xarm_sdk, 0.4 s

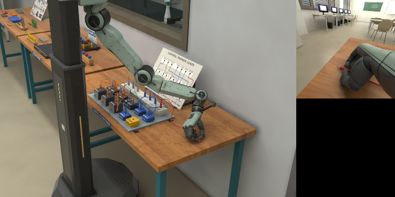R 366 -576 -1, -3 -53 -85, -99 -8 8, 0, tips 23 41 128, 25 66 130, 8 52 82, -13 49 73. Base. Camera -766 -1839 1078, 48 76 -44, 84 -54 1
arm.set_servo_cartesian([366.4, -576.2, -1.4, 174.5, -31.5, -82.4])
arm.set_gripper_position(0)
arm.move_thumb(23.3, 41.1, 127.5)
arm.move_index(24.7, 66.2, 130.4)
arm.move_middle(8.1, 51.7, 82.4)
arm.move_ring(-13.3, 48.5, 73.0)
base.move(0.0, 0.0, 0.0)

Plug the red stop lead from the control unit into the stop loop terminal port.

arm.set_servo_cartesian([365.3, -575.5, 2.7, 174.2, -31.3, -82.3])
arm.move_thumb(23.1, 50.5, 124.6)
arm.move_index(26.2, 57.2, 125.4)
arm.move_middle(8.1, 52.9, 77.0)
arm.move_ring(-13.3, 50.4, 69.1)
base.move(0.1, 0.0, 0.0)
